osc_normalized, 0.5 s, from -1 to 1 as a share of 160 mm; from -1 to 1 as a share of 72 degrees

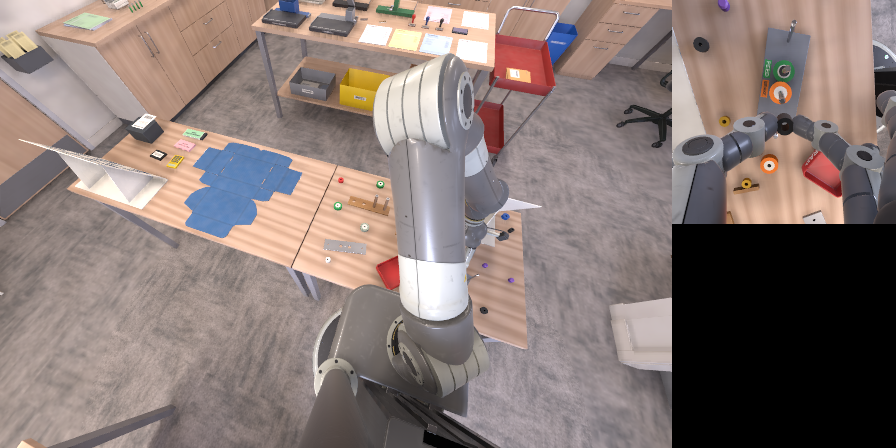R 417 -131 985, -9 -22 -97, -97 24 3, 11, tips 0 -18 175, 30 96 176, 0 17 177, -30 95 176. Base. Camera 2 177 1722, 45 15 -88, 31 -95 0

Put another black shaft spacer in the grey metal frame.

[-0.016, -0.075, -0.085, -0.002, 0.001, -0.072, 1.00, 0.000, -0.046, 0.017, 0.000, 0.000, 0.000, 0.000, 0.069, 0.031, 0.000, -0.004, 0.007, 0.000, 0.000, 0.000]
